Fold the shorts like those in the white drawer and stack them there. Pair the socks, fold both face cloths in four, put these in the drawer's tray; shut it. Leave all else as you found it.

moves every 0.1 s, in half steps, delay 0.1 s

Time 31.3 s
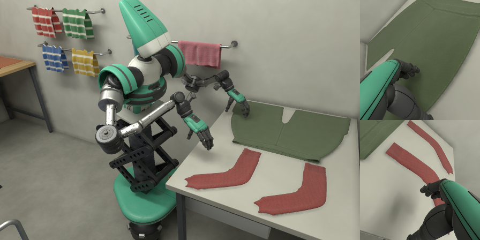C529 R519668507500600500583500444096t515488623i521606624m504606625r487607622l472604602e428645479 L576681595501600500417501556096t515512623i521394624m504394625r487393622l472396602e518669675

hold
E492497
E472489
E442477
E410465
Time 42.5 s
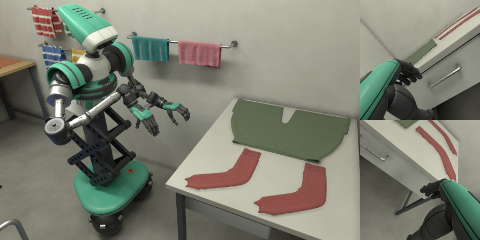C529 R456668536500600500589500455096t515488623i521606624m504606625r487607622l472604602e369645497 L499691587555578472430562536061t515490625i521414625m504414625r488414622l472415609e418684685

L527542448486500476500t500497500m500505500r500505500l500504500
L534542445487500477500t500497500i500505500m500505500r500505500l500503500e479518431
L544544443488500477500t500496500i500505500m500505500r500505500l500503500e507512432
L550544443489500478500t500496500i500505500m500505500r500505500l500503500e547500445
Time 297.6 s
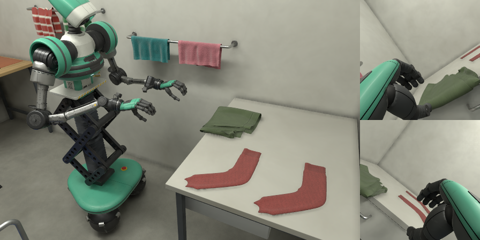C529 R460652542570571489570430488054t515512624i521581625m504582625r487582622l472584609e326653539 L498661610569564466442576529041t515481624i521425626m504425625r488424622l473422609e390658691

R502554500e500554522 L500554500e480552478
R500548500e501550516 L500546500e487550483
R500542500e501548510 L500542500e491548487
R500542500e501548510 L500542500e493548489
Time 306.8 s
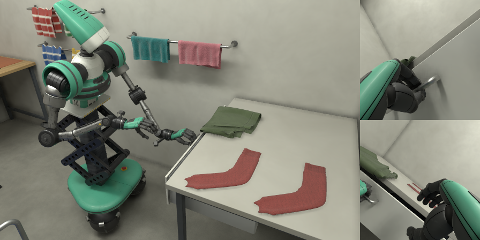C529 R461677542569571489570430489054t515512624i521581625m504582625r487582622l472584609e328683548 L513713564579547460459588522000t515455621i517445623m504446623r488444622l472438609e426678656

L436508530
L436508528t506465478i502520491m501508496l501504499
L438510527
L438512527
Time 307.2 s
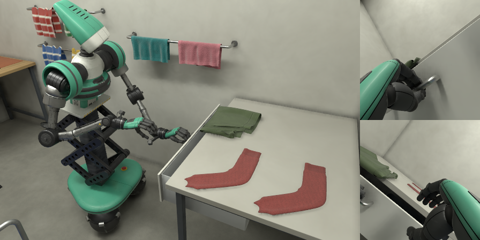C529 R460677542569571489570430489054t515512624i521581625m504582625r487582622l472584609e328683548 L504713569579546460459589522000t515453621i520444624m504446623r488444622l472437609e421682664

L436512528
L434512528
L434514528i498522490l500504499
L434516526
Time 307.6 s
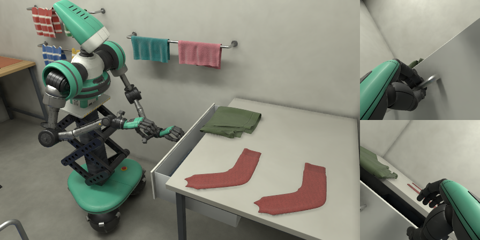C529 R460677542569571489570430489054t515512624i521581625m504582625r487582622l472584609e328683548 L496713573579546461459589522000t516452621i522444624m505446623r488443623l472436609e416684671

L434516526498500504500
L434518528
L434518528
L434520528
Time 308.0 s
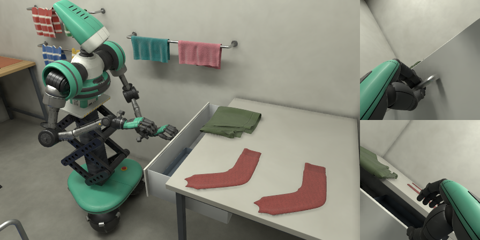C529 R460676542569571489570430489054t515512624i521581625m504582625r487582622l472584609e328683548 L487713578579546460459589521000t515451621i519442625m505446624r487442623l472435609e411685677

L434522528l501504499
L434522528
L434524528
L434524528
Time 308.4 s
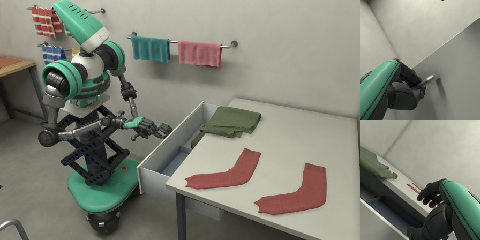C529 R460676542569571489570430489054t515512624i521581625m504582625r487582622l472584609e328683548 L477714582580546460459589521000t515450621i519442625m505445624r487442623l472434609e405686684

L440524525
L450526520r501509496l501504499
L461526513
hold
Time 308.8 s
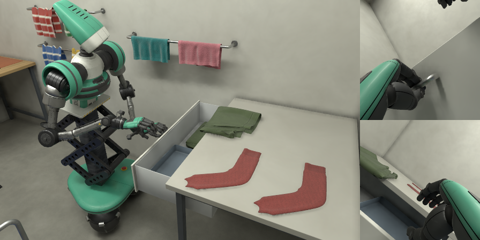C529 R460676542569571489570430489054t515512624i521581625m504582625r487582622l472584609e328683548 L472714585580545460460589521000t515449620i519441625m505445624r487441623l472433609e403685687

Ll501503500
hold
L475524508
L471522509
L469520511503502506500
L467520513505502508500
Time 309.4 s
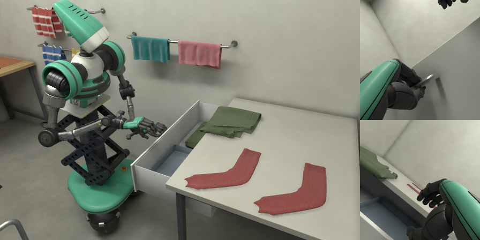C529 R460676542569571489570430489054t515512624i521581625m504582625r487582622l472584609e328683548 L471714585580545460459589520000t515449620i519441625m505445624r487441623l472432609e402685687

L465518513505502508500
L465518513503502508500
L465518513503502506500
L467516513
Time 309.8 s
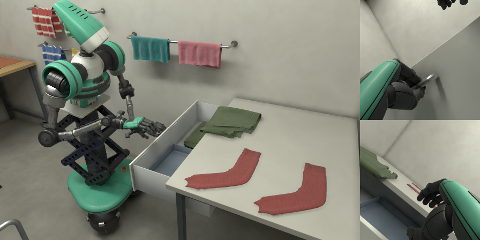C529 R460676542569571489570430489054t515512624i521581625m504582625r487582622l472584609e328683548 L469714587578549460457587522000t515449620i519441625m505445624r487441623l472432609e401685690

L465516513502502504500
L465516513
L465516513
L465516513
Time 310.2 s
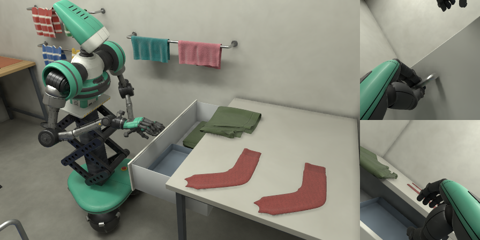C529 R460676542569571489570430489054t515512624i521581625m504582625r487582622l472584609e328683548 L467714588577550460456587523000t515449620i519441625m505445624r487442623l473432609e400684692

L467516513
L467514513
L465514513
L465514513
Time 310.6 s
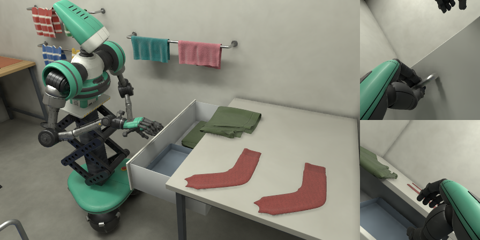C529 R460676542569571489570430489054t515512624i521581625m504582625r487582622l472584609e328683548 L465714589577550460456587523000t515449620i519441625m505445624r487442623l473432609e399684693

L465514513
L465514513
L465514513
L467514513
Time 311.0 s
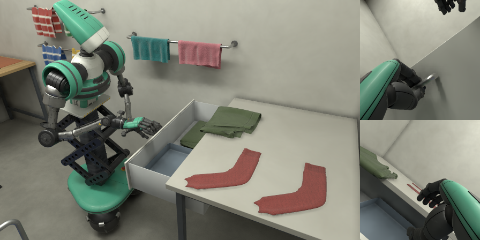C529 R460676542569571489570430489054t515512624i521581625m504582625r487582622l472584609e328683548 L463714590577550460456587523000t515449620i519441625m505445624r487442623l473432609e398684694

L467512513
L465512513
L465512513e499494512
Le537488513
